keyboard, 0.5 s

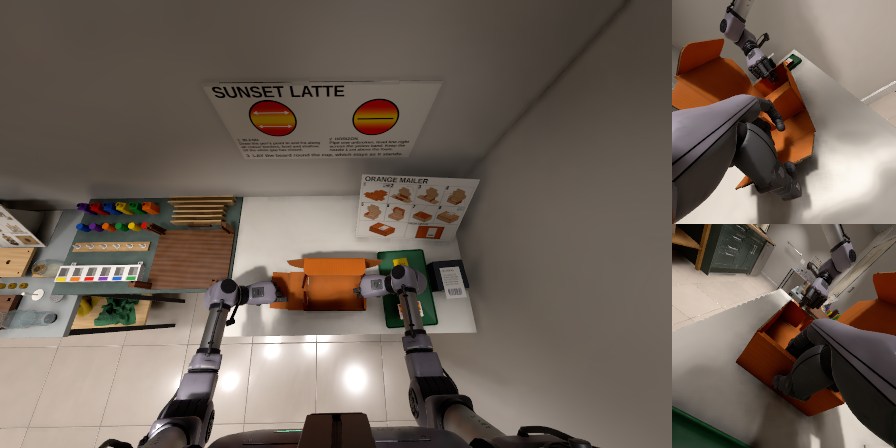R 107 937 77, -21 98 0, -97 -20 -9, 7, tips 16 36 124, 21 57 124, 5 57 124, -12 43 55, -28 41 51. L -230 933 56, 20 98 3, -97 20 -13, 30, tips 16 -16 108, 24 -78 110, 5 -44 75, -11 -40 67, -27 -37 60. Base. Camera 976, 0 93 36, 100 0 0

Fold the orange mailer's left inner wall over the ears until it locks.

R> x6 L> d16 r16 x3 thumb -1 0 0
